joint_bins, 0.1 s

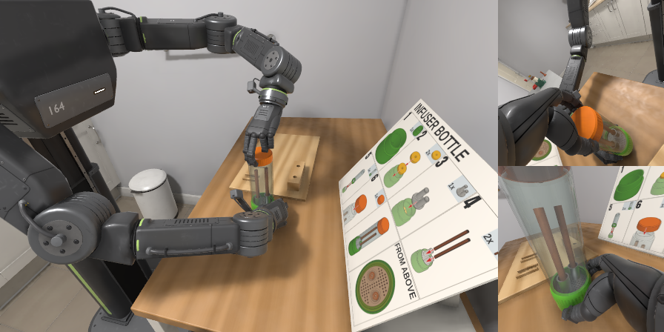R joints 32 6 -32 53 81 -59 -20, 517 42 17, -46 62 -64, 80 59 0, 56, tips 13 3 104, 19 73 106, 5 71 105, -9 36 47, -19 36 42. L joints 85 30 -99 81 123 -61 -70, 510 47 184, -1 -1 -100, 31 95 -1, 51, tips 13 -6 104, 20 -69 106, 5 -69 105, -8 -36 47, -18 -35 43. Torso joints 786. Base. Camera 621 -419 471, -24 80 -55, 97 23 -8

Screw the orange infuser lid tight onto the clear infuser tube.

128 128 128 128 128 128 128 131 129 111 132 128 137 129 128 136 130 128 128 128 128 128 128 128 128 128 128 128 128 128 117 130 145 132 128 119 130 128 120 131 128 128 128 128 128 128 128 128 128 128
